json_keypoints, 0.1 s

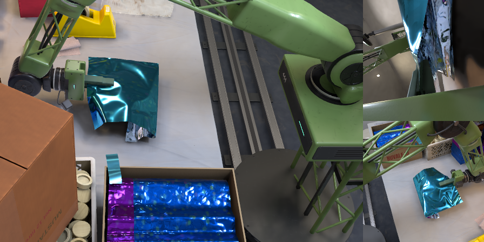R 691 -14 839, -100 6 -4, 4 0 -100, 2. Base. Camera 731 987 1821, -16 -65 -74, -99 10 13
{"arm": {"points": [810.3, -21.4, 843.4, 690.2, -14.1, 849.7, 691.0, -14.2, 828.1]}, "base": [0.0, 0.0, 0.000]}

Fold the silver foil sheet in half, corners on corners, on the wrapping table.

{"arm": {"points": [830.9, -21.2, 840.8, 710.8, -14.0, 834.4, 713.6, -13.9, 814.6]}, "base": [0.0, 0.2, 0.000]}
